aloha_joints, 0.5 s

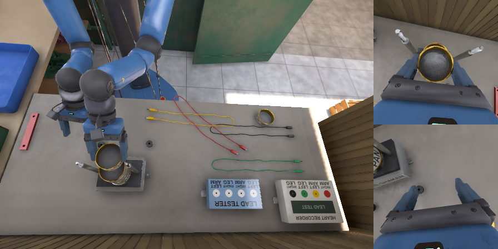R joints 1 -1 125 -14 -90 -160, 516 -277 80, 53 -25 -81, -43 -90 0, 94. L joints -35 44 81 -11 -88 -165, 667 -149 212, 59 -18 -79, -30 -95 0, 80. Torso joints 633. Camera 835 -9 780, -33 20 -92, 29 95 10
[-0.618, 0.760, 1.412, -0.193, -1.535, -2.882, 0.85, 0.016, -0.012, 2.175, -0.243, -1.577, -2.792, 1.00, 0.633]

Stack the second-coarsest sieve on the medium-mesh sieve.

[-0.602, 0.808, 1.233, -0.186, -1.402, -2.871, 0.75, 0.017, -0.012, 2.174, -0.243, -1.577, -2.793, 1.00, 0.633]
